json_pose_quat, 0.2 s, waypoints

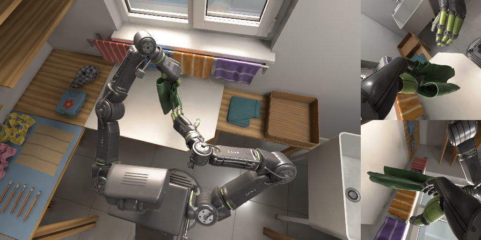R 380 -70 1172, 83 -10 -55, 15 99 4, 75, tips 15 2 125, 21 92 125, 4 92 125, -13 92 122, -28 94 107. L 507 41 1225, 12 20 -97, 6 98 21, 0, tips 24 -61 113, 21 -73 125, 5 -39 121, -13 -52 122, -27 -53 109. Base. Camera 80 -161 1887, 36 16 -92, 24 -97 -7
{"right": {"position": [0.380, -0.070, 1.172], "rotation": [0.474, 0.075, 0.877, -0.016], "gripper": 0.075, "thumb": [0.015, 0.002, 0.125], "index": [0.021, 0.092, 0.125], "middle": [0.004, 0.092, 0.125], "ring": [-0.013, 0.092, 0.122], "little": [-0.028, 0.094, 0.107]}, "left": {"position": [0.507, 0.041, 1.225], "rotation": [0.055, 0.037, 0.993, 0.101], "gripper": 0.000, "thumb": [0.024, -0.061, 0.113], "index": [0.021, -0.073, 0.125], "middle": [0.005, -0.039, 0.121], "ring": [-0.013, -0.052, 0.122], "little": [-0.027, -0.053, 0.109]}, "base": [0.000, 0.000, 0.000]}

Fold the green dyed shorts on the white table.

{"right": {"position": [0.376, -0.046, 1.184], "rotation": [0.507, 0.038, 0.861, -0.005], "thumb": [0.015, 0.002, 0.124], "index": [0.021, 0.091, 0.125], "ring": [-0.012, 0.092, 0.122]}, "left": {"position": [0.506, 0.037, 1.236], "rotation": [0.049, -0.002, 0.994, 0.099], "thumb": [0.020, -0.073, 0.105], "index": [0.020, -0.057, 0.120], "middle": [0.006, -0.034, 0.118]}}
